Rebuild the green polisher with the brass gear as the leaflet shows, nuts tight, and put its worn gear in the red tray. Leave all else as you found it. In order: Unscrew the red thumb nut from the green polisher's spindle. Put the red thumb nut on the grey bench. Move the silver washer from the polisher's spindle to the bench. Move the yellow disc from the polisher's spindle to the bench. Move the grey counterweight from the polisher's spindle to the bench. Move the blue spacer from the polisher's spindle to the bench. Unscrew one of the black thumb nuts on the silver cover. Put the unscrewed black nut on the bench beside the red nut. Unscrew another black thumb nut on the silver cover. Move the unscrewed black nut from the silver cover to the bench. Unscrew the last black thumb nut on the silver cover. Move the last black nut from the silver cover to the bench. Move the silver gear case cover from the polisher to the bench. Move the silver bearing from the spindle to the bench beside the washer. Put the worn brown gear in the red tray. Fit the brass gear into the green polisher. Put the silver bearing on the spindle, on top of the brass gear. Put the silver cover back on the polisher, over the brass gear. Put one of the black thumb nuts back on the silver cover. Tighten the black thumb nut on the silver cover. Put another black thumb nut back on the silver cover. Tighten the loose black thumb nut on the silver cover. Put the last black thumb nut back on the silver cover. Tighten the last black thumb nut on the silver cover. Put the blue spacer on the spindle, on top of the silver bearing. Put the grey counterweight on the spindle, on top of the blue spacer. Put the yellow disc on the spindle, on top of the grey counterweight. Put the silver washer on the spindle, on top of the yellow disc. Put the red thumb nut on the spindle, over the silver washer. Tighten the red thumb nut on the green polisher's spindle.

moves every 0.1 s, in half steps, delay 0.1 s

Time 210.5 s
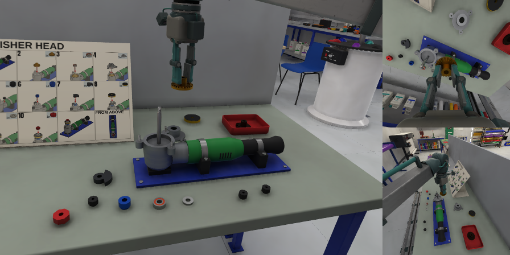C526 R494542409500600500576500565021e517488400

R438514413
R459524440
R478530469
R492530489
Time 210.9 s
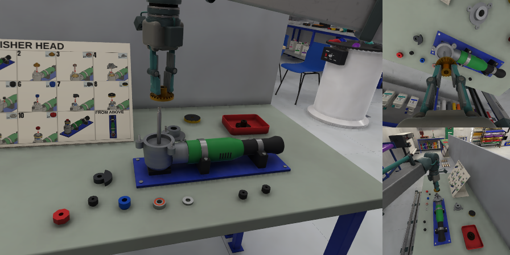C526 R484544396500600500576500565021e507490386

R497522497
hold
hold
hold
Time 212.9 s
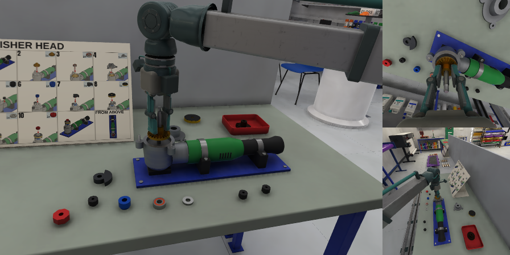C526 R484568395500600500576500565021e507512385

R500522500
hold
hold
R500504500500500500510
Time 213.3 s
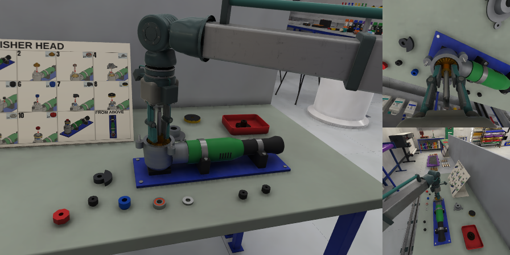C526 R484573395500600500576500565021e507516385

hold
hold
hold
hold
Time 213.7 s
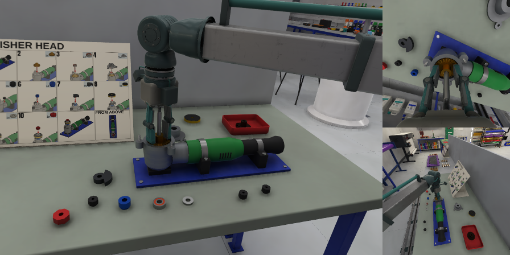C526 R484573395500600500576500565031e507517385

hold
R500478500
R500454500
R500422500
R501404499500500500507
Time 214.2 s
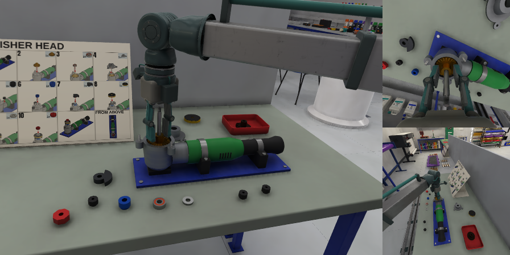C526 R484571395500600500576500565031e507514385

R501392499
R502390493
R505410468500502500500
R510436435500504500500
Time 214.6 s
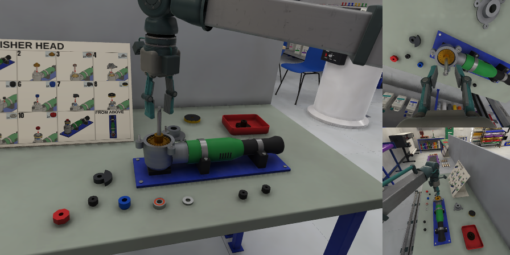C526 R484555395500600500576500565038e507500385

R512474403
R516506384501506499500
R516542384501506499500
R515570391500506500500
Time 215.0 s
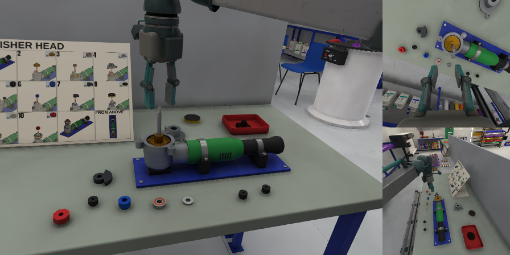C526 R485548382500600500577500564038e509494373

R513594413
R510612435499504501500
R505626459
R502630479
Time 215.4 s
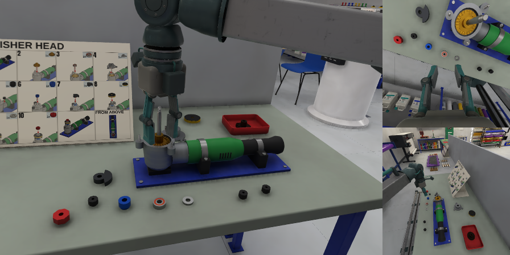C526 R488561367500600500579500561038e512505359

R500626492
R501614496
R500592497
R500566500500500500500
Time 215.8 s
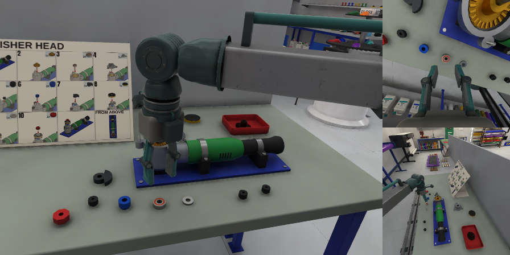C526 R488581364500600500579500561038e512523357

R500540500
hold
hold
hold
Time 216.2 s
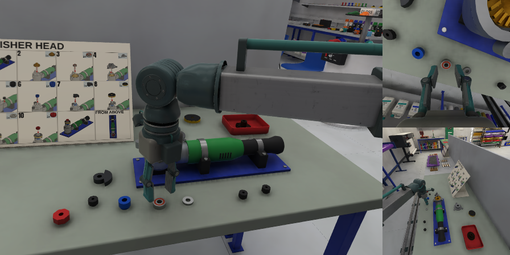C526 R488589364500600500579500561038e512531357

hold
R500514500
R500528500
R500538500
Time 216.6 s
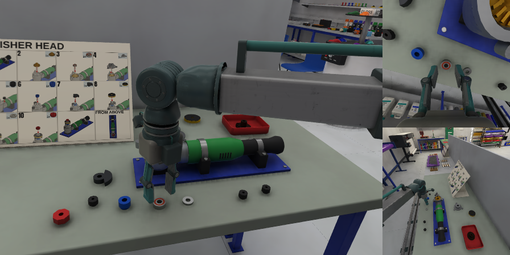C526 R488590364500600500579500561038e512531357

R500536500
R500524500
hold
hold
